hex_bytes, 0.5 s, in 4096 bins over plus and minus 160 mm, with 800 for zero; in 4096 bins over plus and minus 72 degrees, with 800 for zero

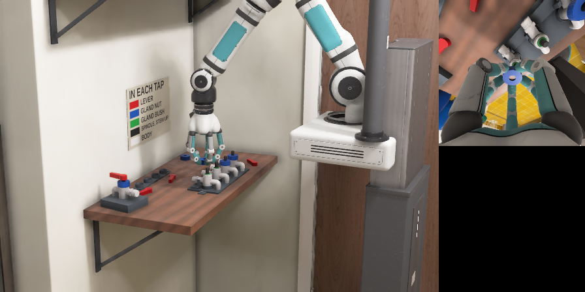R -46 564 1999, 1 100 1, 85 0 -53, 30, tips 0 -23 146, 23 -8 146, 14 19 146, -13 18 146, -21 -6 146. Base. Camera 666, 0 25 97, 100 0 0

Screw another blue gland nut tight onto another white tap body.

84A83C85980280070EE7D800800800800800800800800800800800800800800800800800800
